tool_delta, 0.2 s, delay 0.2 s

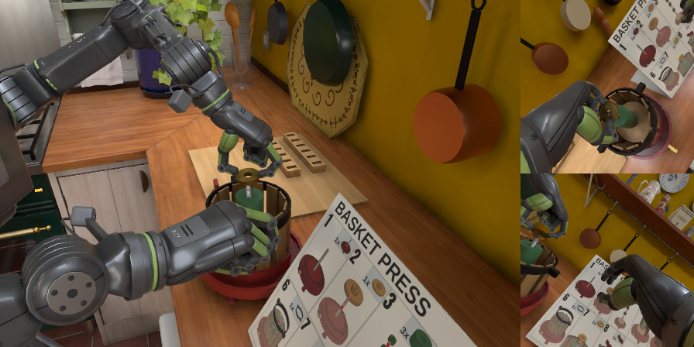R -10 342 375, 54 77 33, 66 -64 40, 23, tips 15 28 125, 24 65 126, 6 66 126, -10 40 66, -22 39 59. L -24 366 603, -3 100 0, -99 -3 14, 21, tips 17 -22 107, 17 -71 108, 6 -45 63, -10 -42 56, -22 -41 51. Base. Camera 1502, 0 51 86, 100 1 0

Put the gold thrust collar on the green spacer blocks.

R500500500500500500501t500500500i500500500m500500500r500500500l500500500 L497499504492513500485t500494498i501507498m500500500r500500500l500500500 B500500500
